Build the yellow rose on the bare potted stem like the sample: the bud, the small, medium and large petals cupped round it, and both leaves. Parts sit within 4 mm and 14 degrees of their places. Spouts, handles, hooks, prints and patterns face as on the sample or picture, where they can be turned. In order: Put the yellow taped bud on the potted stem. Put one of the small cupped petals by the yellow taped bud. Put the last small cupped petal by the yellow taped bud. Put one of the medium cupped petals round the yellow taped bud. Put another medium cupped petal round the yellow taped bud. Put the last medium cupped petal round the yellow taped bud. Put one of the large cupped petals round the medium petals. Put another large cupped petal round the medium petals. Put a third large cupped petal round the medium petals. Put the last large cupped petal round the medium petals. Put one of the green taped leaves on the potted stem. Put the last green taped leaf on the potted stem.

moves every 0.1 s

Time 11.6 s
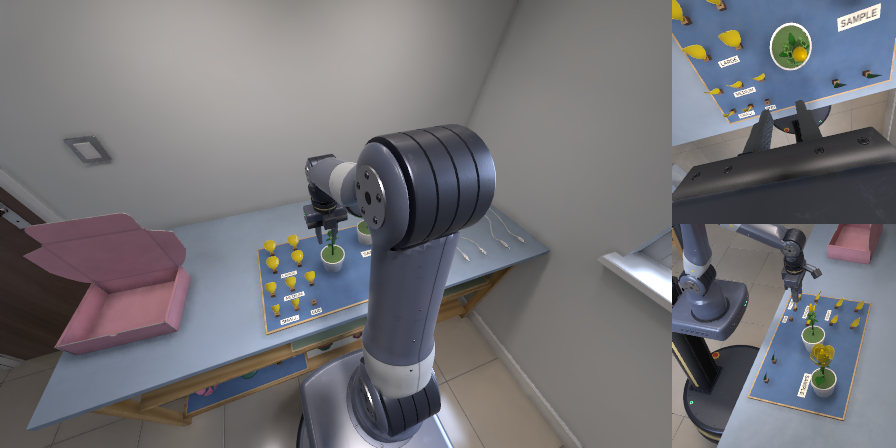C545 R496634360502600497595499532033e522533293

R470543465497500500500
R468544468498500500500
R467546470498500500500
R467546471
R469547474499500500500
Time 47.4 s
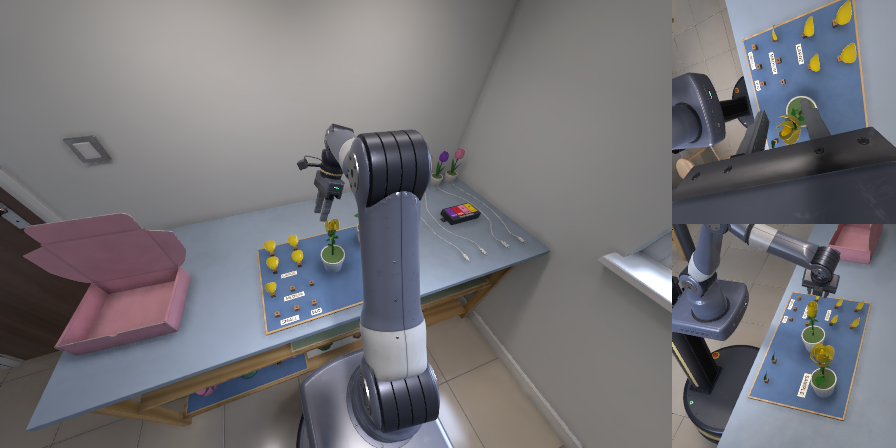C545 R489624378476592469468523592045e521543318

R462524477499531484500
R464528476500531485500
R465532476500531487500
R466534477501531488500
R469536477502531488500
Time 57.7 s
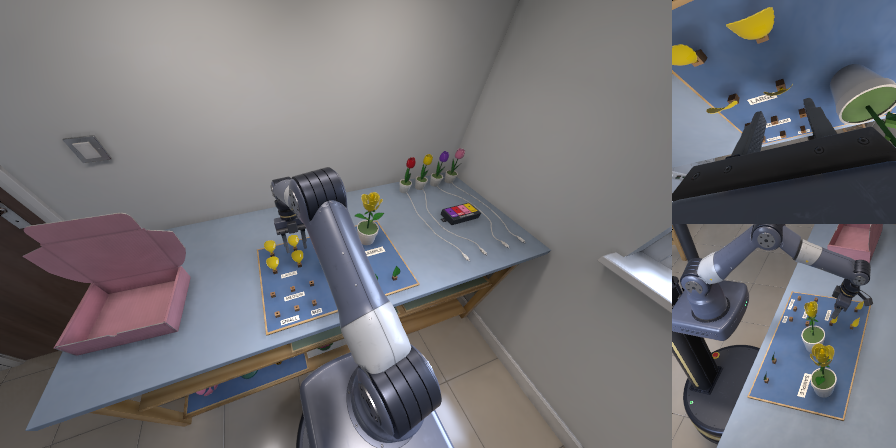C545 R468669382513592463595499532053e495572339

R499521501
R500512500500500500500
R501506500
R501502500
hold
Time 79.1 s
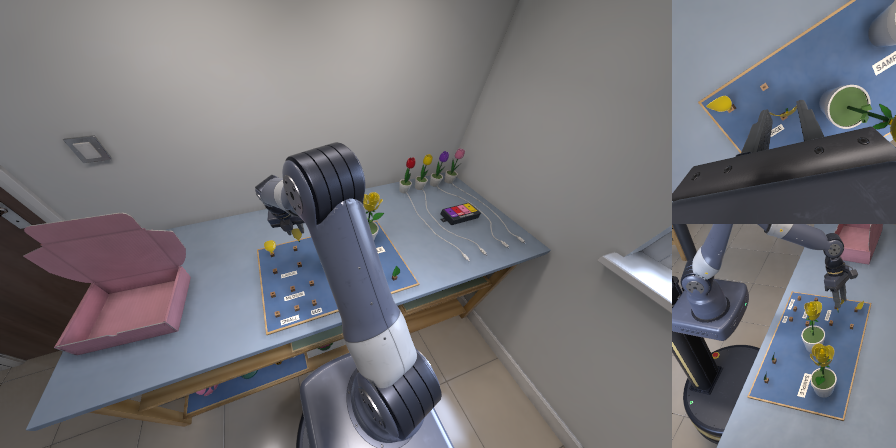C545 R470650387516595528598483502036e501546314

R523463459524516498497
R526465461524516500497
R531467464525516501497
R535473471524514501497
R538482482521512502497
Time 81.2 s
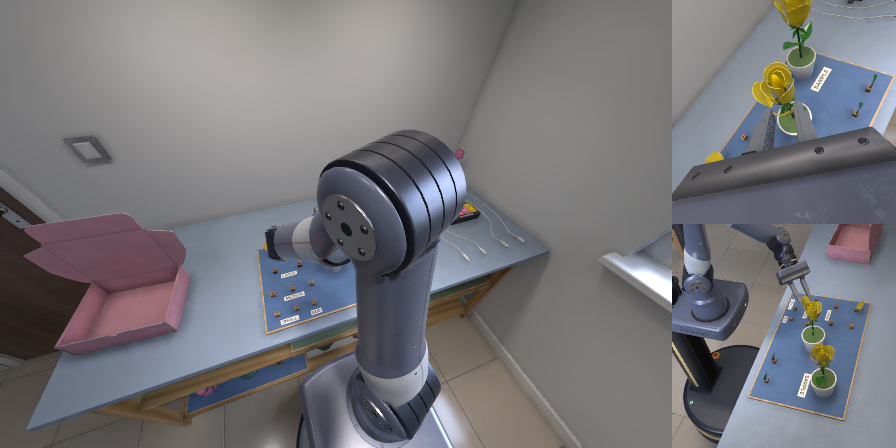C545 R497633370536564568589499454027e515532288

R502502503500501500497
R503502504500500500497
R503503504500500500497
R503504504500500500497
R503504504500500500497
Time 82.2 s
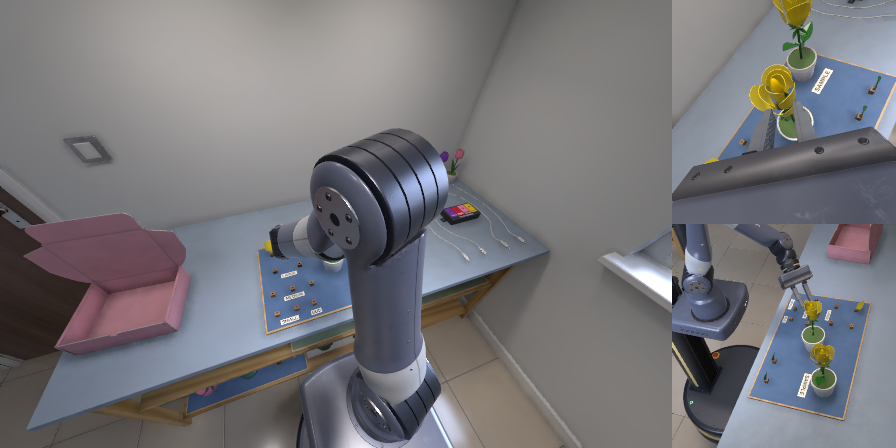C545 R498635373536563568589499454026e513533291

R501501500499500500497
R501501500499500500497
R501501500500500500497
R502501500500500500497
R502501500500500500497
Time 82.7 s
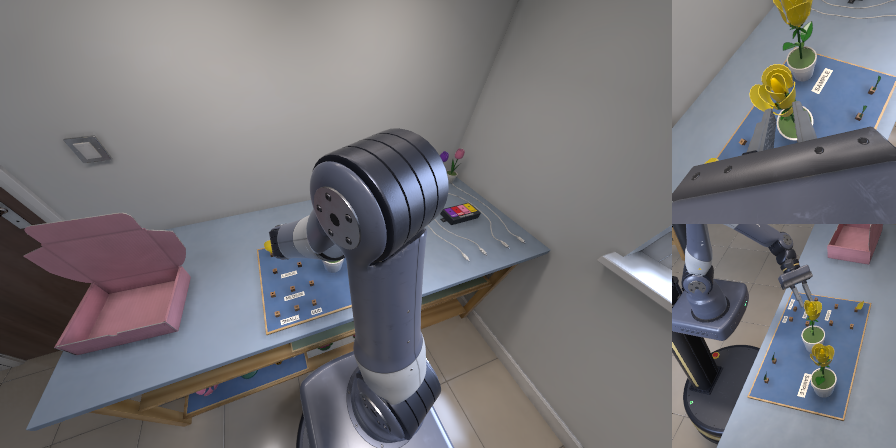C545 R498635373537563568589498454026e513533291

R502501500500500500497
hold
R501500500499500500522
hold
hold
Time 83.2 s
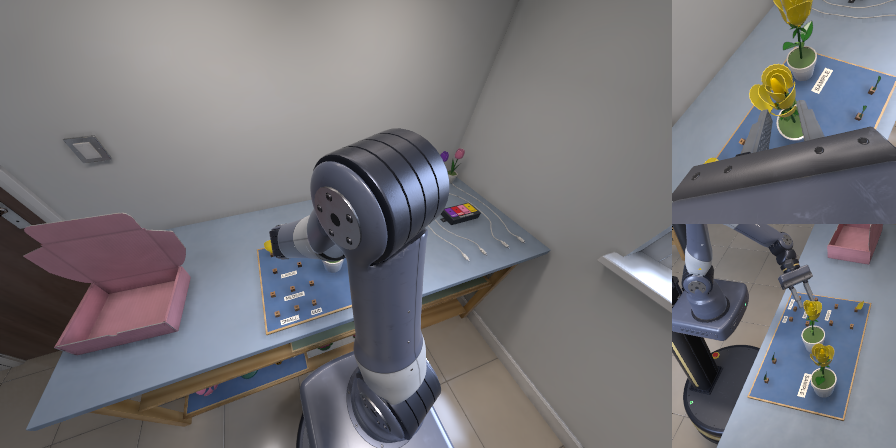C545 R498635373536564568589498454041e513533291

hold
hold
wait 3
R500498498
R499497497
R496494493
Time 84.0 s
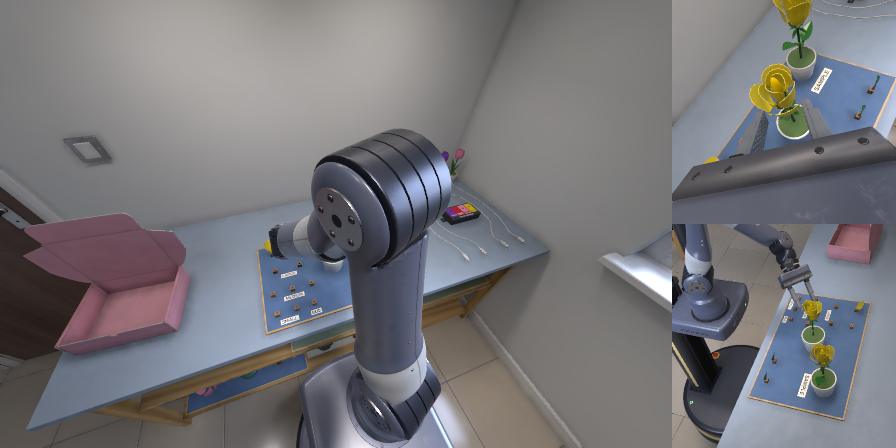C545 R498635372536564568589498454048e514533291

R490491489498499500500
R477494490493497500500
R465500495487494499505
R456509505481490498500
R452518514477488499500
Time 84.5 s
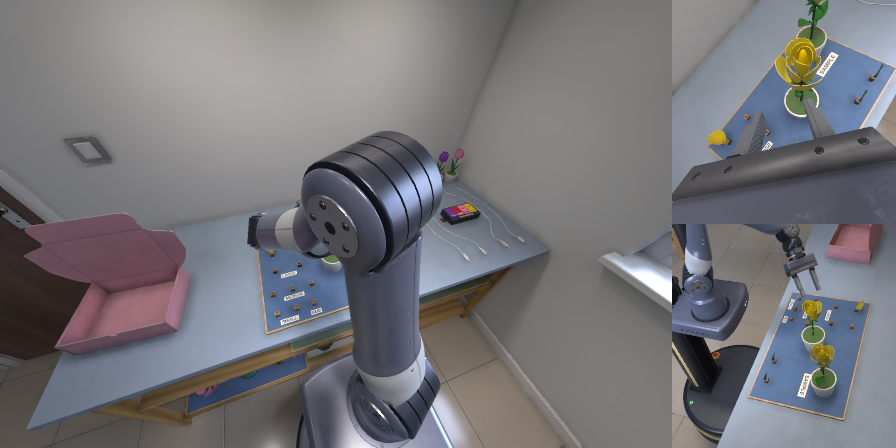C545 R483634369532575558592489463053e510534291

R453524522476487500500
R455527526477485501500
R457530528477484502500
R460531528478484503500
R462533529479483504500
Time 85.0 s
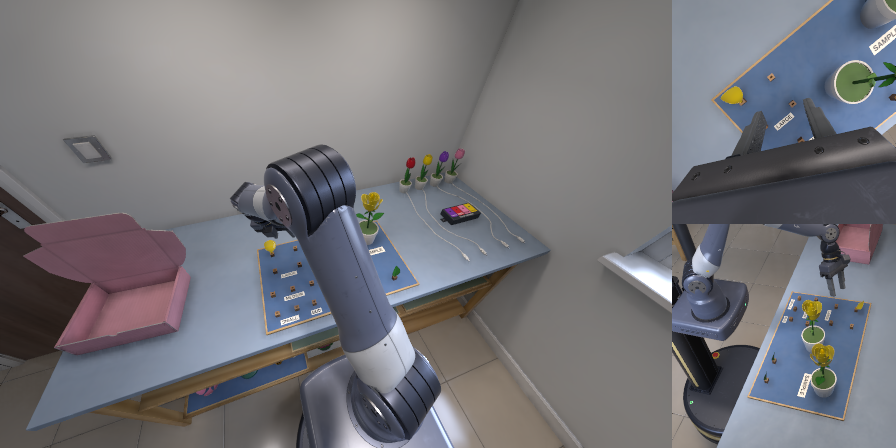C545 R458649383519594527598481496053e495548313

R464533527480483505500
R465534525481484506500
R469534521482485507500
R476533515486488506500
R484530509491492505500
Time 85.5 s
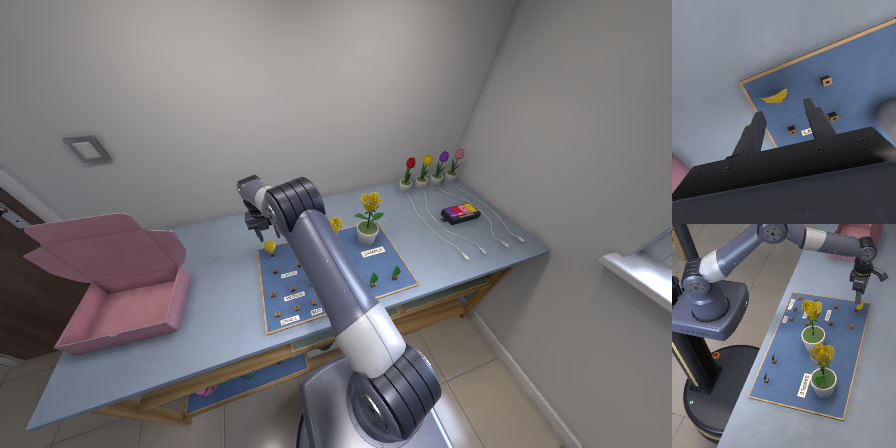C545 R440668395506600497596496528053e484575334

R492524503495495503500
R498518500
R501510499
R501505499
hold
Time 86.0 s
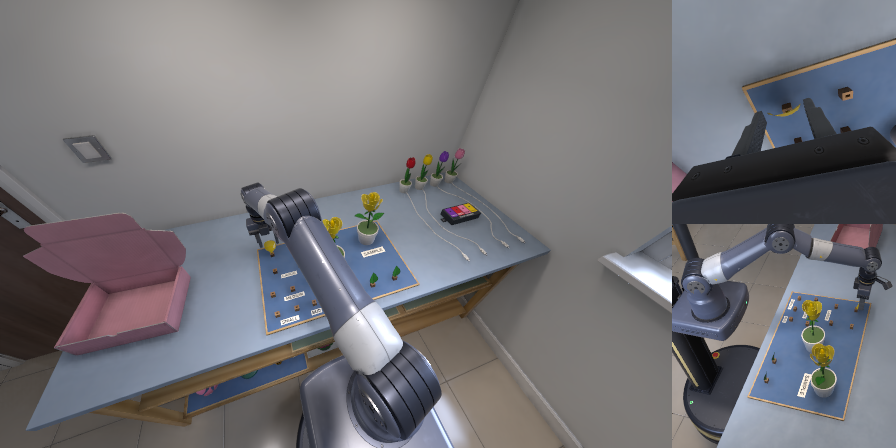C545 R438677396503600492595499532053e482583338

hold
hold
R502499499500500500497
hold
R501499499500500500497
hold
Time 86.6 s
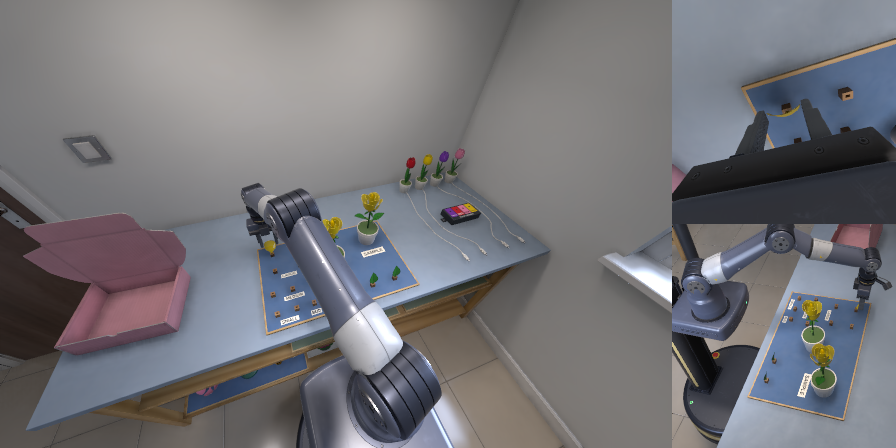C545 R438677396503600492595499532047e482583338

R501499499500500501497
hold
R501499499500500500497
hold
R500498500500500500497
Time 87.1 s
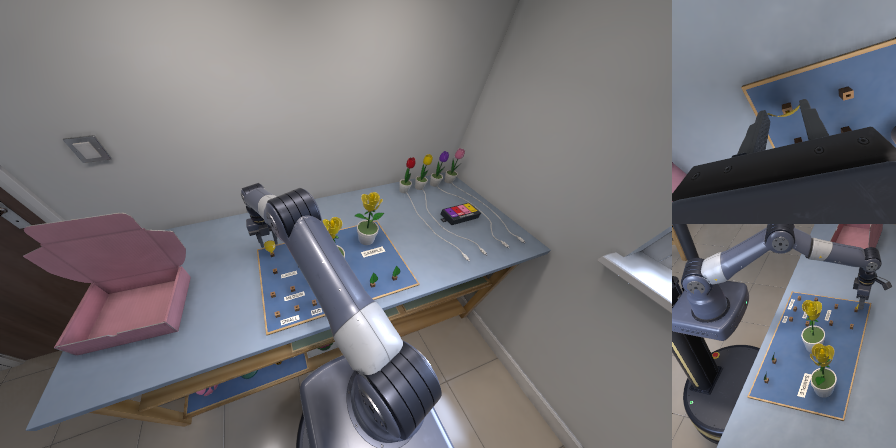C545 R438677395503600492595500532042e482583338

R501494500500500500497
R502486499500500500497
R504476496501500501497
R512468490502497503497
R522461482503494506497
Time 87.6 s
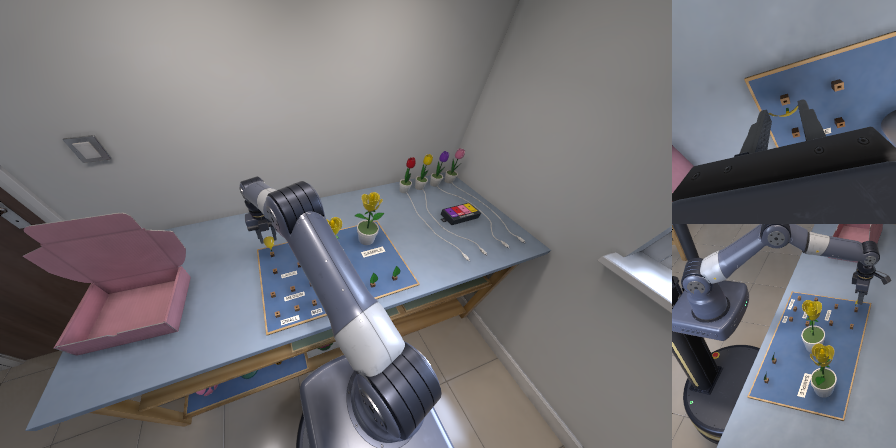C545 R440668394501600494594501534038e485574334

R531460475504492508497
R537462471505491509497
R541463468506489510497
R542465468507488510497
R543466469508488510497
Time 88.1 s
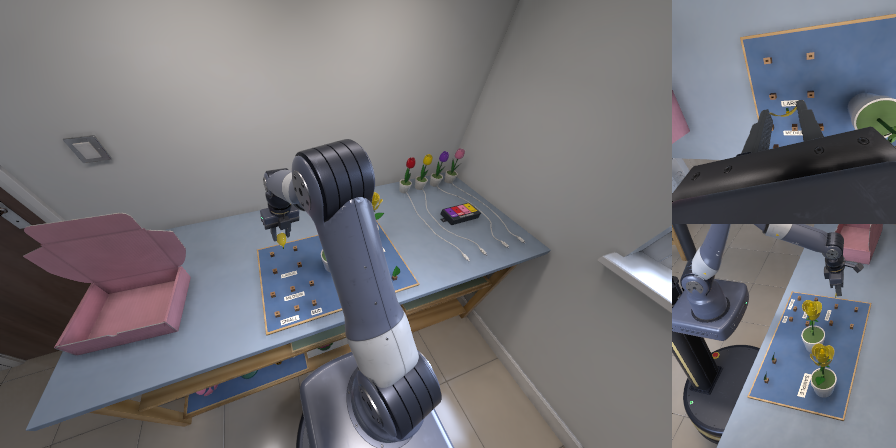C545 R459647379484599503585512552035e505544314

R544467469509488511497
R545468471510488511497
R547469473511487511497
R549472477512486512497
R550475482514486512497
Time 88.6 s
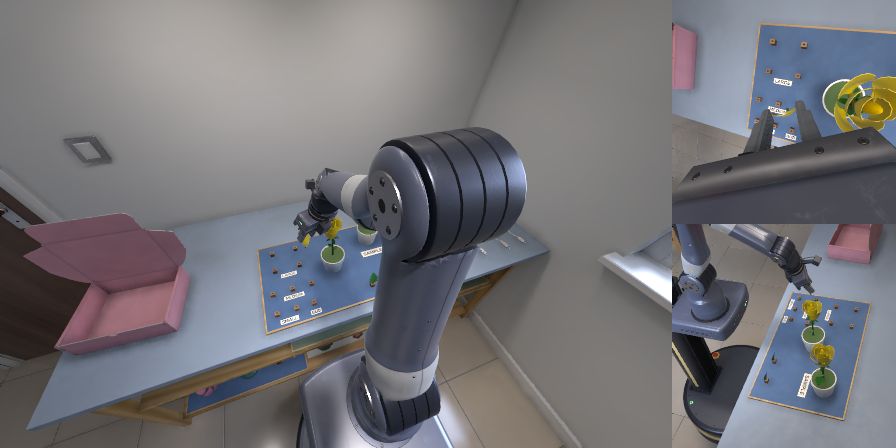C545 R484630364460590516567517573032e526531286

R550479489516487512497
R549485496516487512497
R548494507517488511497
R543503518516490511497
R530513524513492509497
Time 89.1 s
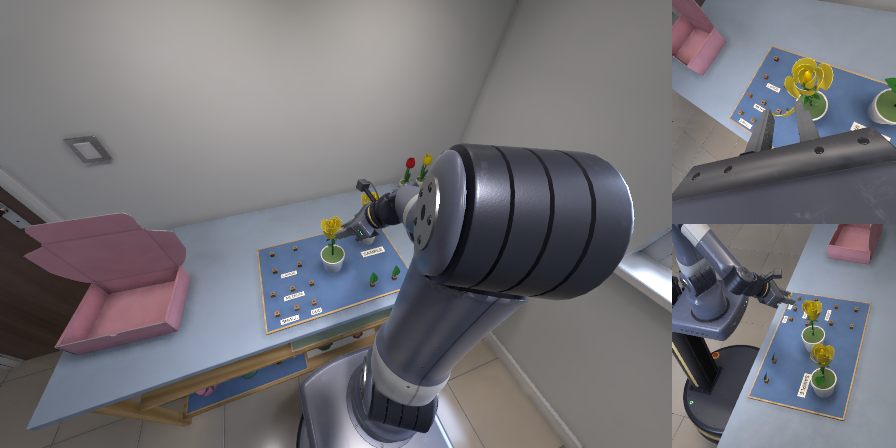C545 R509624364436571530546505589030e533530282

R518519526510495506497
R504518520505497503497
R494514512502499501497
R493508505501500500497
R496504501500500499497
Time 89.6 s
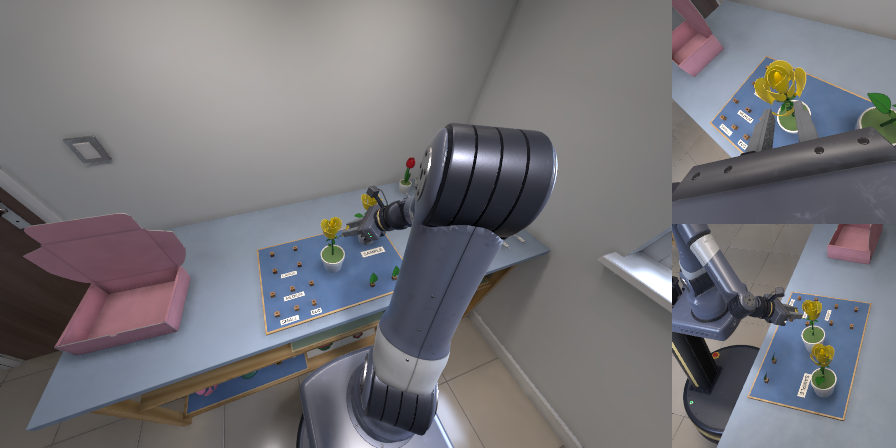C545 R511632373430563533541499591028e538534297

R499500500500500500497
R500499500500500500497
R500500500500500500497
R500500499500500500497
R500500499500500500497
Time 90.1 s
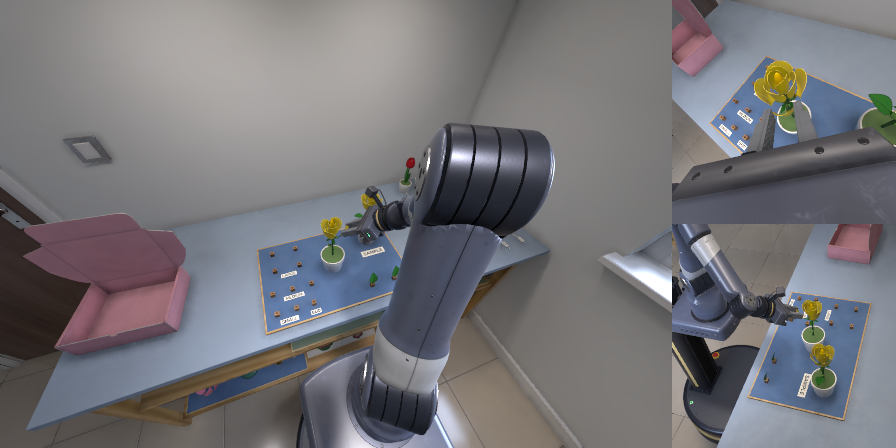C545 R511632373430564532541499591027e537534297

R500500500498502500497
R499500501497503500497
R497501502497503500497
R497502502498502501497
R497503501499501501497
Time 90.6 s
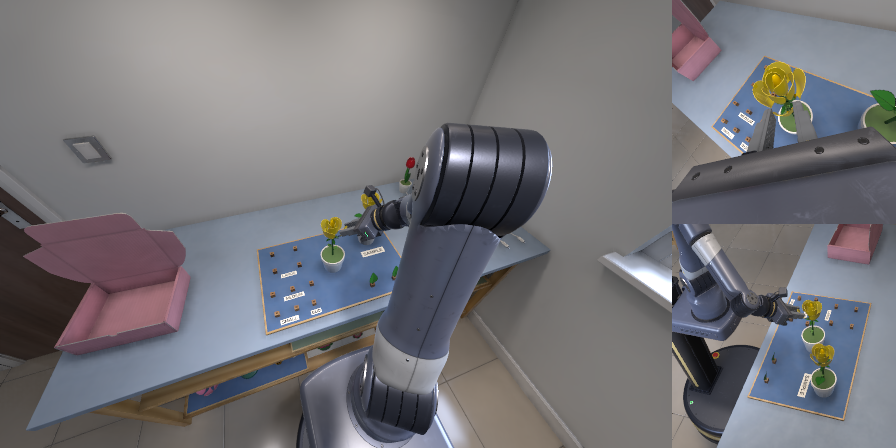C545 R510633374431565533545503589027e537534298

R497503501499500500497
R496503501500500500497
R496503502500500500497
R496504502500500500497
R496504502500500500497
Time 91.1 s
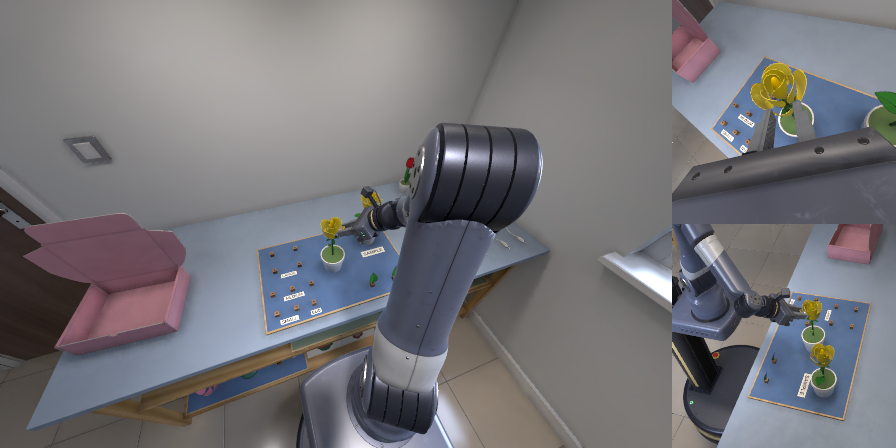C545 R508634375431565533545503589026e537534300

R496504501500500500497
R497503501500500500497
R499502500500500500497
R499501500500500499497
R499501500500500499497
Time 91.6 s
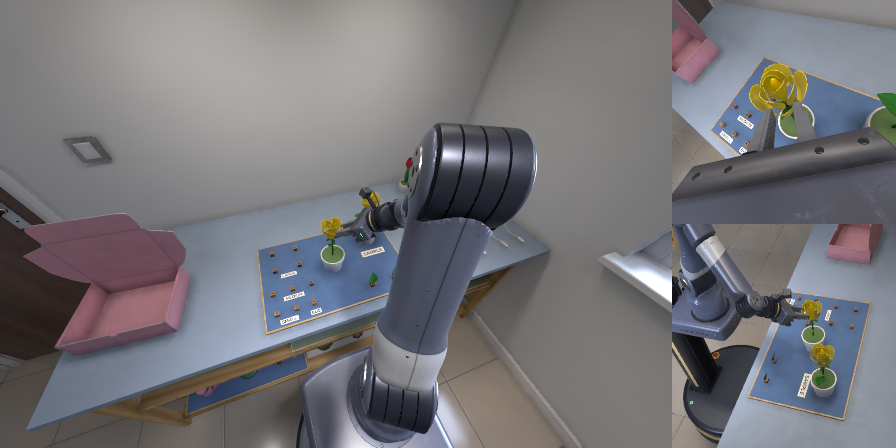C545 R507635375431565533545503589026e536534300

R500501500500500500497
R500501500500500500497
R500501500499500500522
R500501499
R501500499500500500500
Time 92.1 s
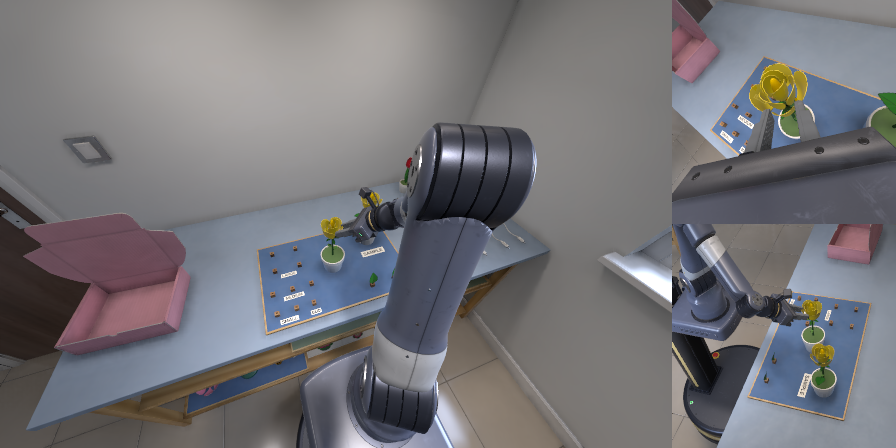C545 R507636375431565532545504589035e536535301

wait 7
R500500500
hold
hold
R501499499
R503497498
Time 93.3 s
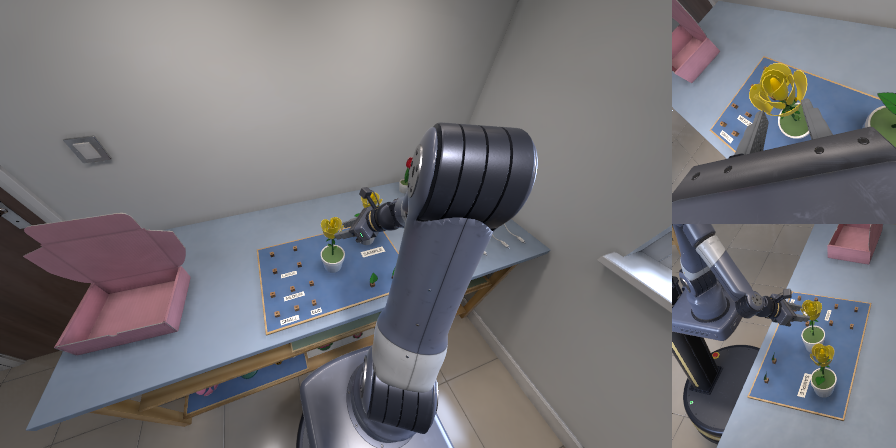C545 R508635375431565533545503589048e537534300

R510494495499500499500
R517493491496502498497
R526502486489506496500
R534515482481510493497
R536528480476513490500
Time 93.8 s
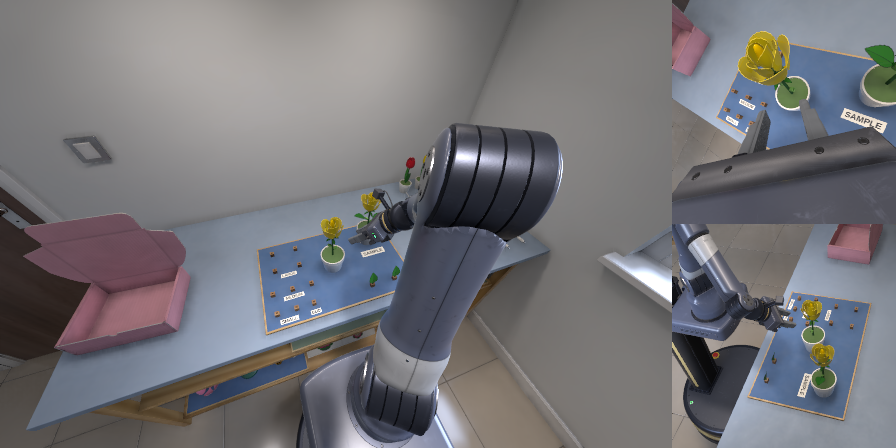C545 R520638369440576525555517582042e538533296

R536540480473516487500
R533548481473518485500
R528550483475518484500
R522552484477519483500
R517550487480518483500
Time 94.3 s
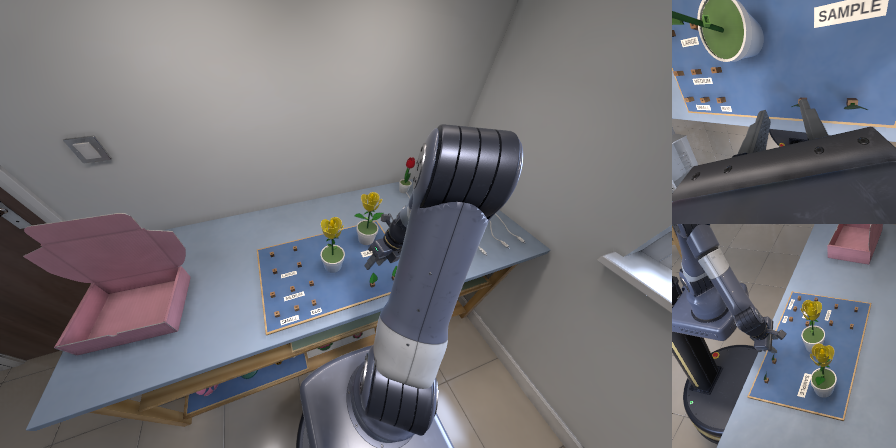C545 R535664359469595500584528546042e541538309

R510544489484515486500
R505537492488512489500
R500527495494507494500
R498520497
R498511498500500499500
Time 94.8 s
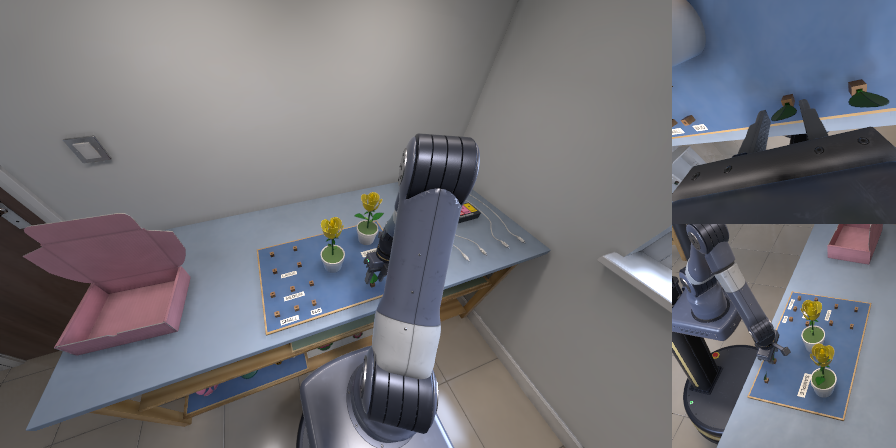C545 R537680356481598489593521530042e541547324

R499505498
hold
hold
hold
R500500501500500500497
R500501501
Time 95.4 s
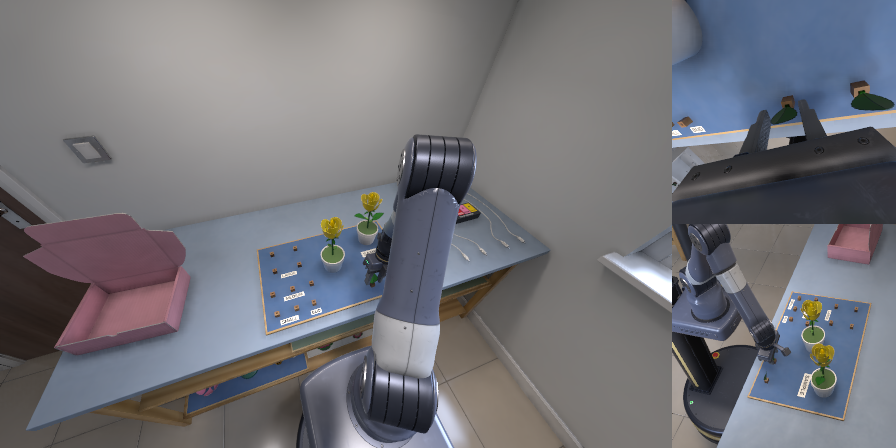C545 R537681356482598489593521530039e541548325

R500501500500500500497
hold
R501500500500500500497
hold
R500500500501500500497
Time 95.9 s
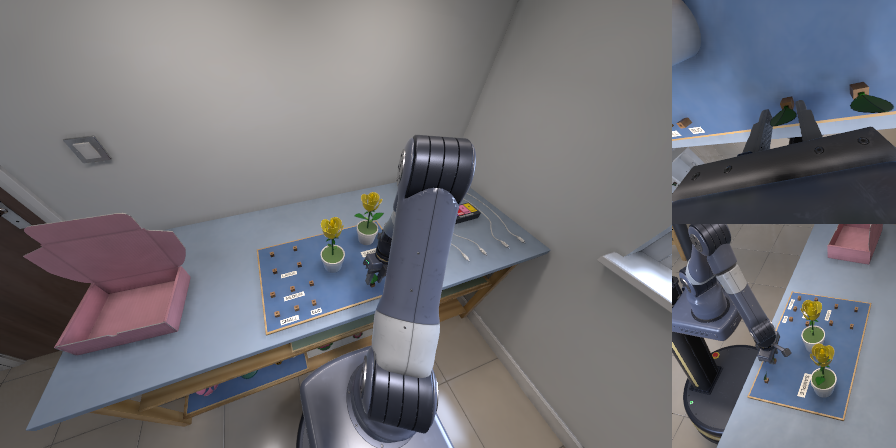C545 R537681356482598489593521530031e541548325

hold
R500500500500500500497
hold
R501498500500500500497
R501495500500501500497
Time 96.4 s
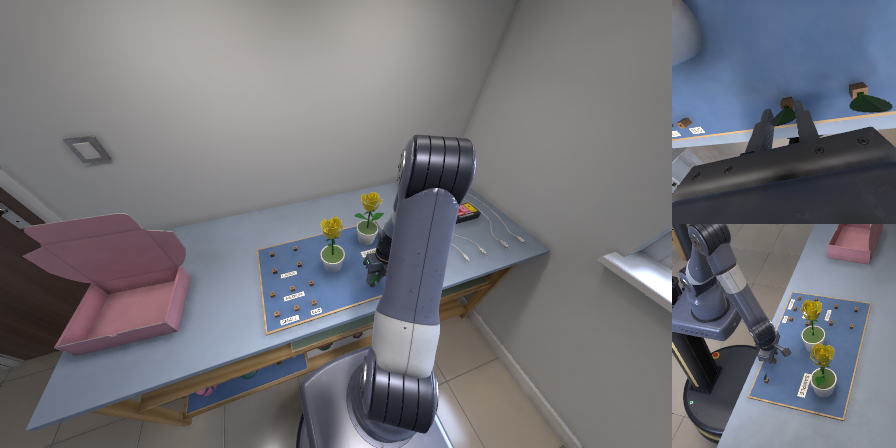C545 R537681356482598489593521530029e541548325

R500489501500503501497
R499483502499506502497
R497479504498514505497
R495477508496523508497
R492475513493529511497
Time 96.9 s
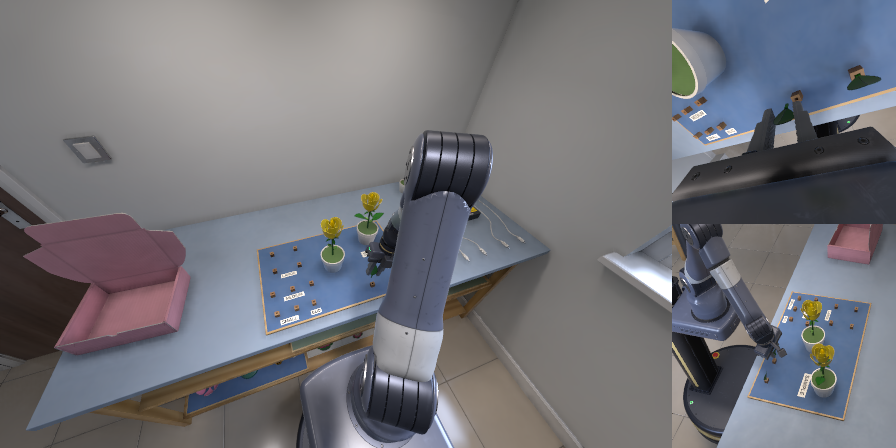C545 R535671359470595491595530503026e542544319

R490474517491531513497
R488475519489532514497
R487477521487532514497
R485480521485530514497
R483481522483530515497
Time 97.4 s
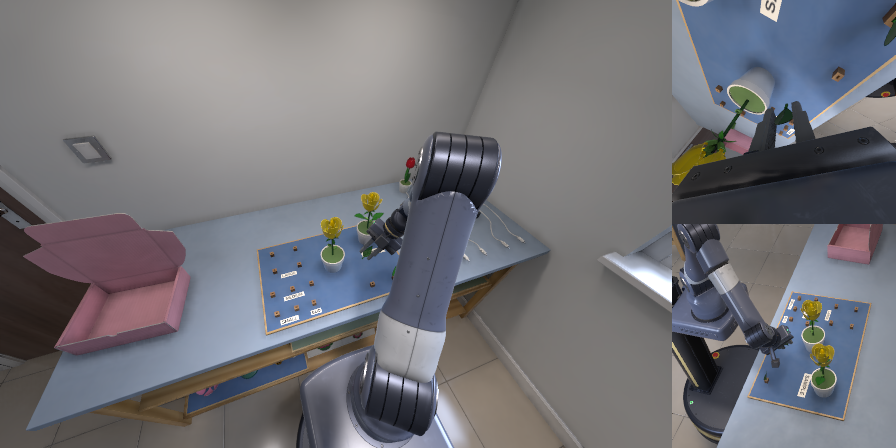C545 R528658370444582495569544442023e545545320

R482485521482529515497
R481487521481528515497
R479491519479525515497
R479495516480522514497
R480499511482518512497
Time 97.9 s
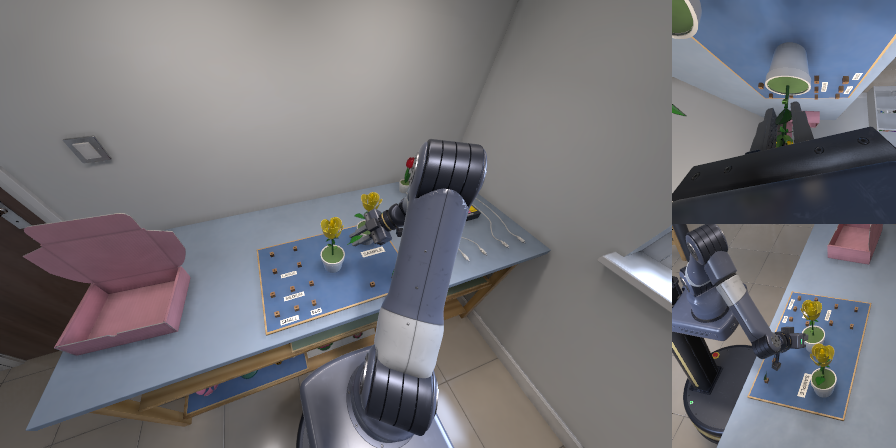C545 R517653381423564500522526406021e547551327

R482501507485514510497
R485504502490507506497
R489505499494501502497
R494504498497499500497
R498502499499499500497
